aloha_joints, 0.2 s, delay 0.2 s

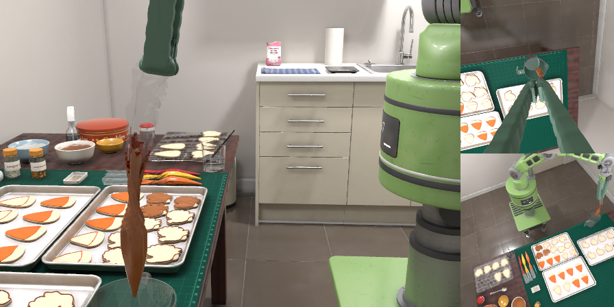R joints -47 48 50 -1 70 47, 615 569 460, 15 14 -98, -1 99 14, 0. Torso joints 102. Camera 487 1159 517, 7 -96 -28, -100 -7 -1
[-0.812, 0.840, 0.867, -0.012, 1.228, 0.813, 0.00, 0.102]

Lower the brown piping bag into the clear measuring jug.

[-0.816, 0.845, 1.046, -0.014, 1.041, 0.820, 0.00, 0.102]
